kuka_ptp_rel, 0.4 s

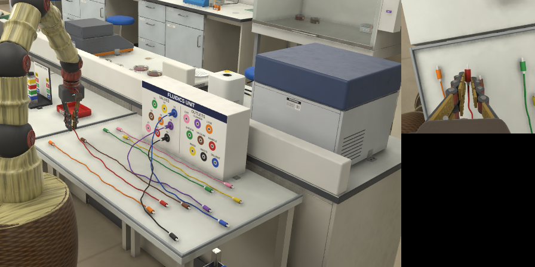R joints -41 8 33 95 9 37 -49, 435 389 78, 3 15 -99, 99 -12 1, 12. Torso joints 131. Base. Camera -499 -1369 889, 63 67 -39, 74 -67 4

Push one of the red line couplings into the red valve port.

PTP_REL {A1 8.15, A2 -1.20, A3 -0.51, A4 1.43, A5 -3.64, A6 -0.88, A7 21.75}
GRIP(0.2)
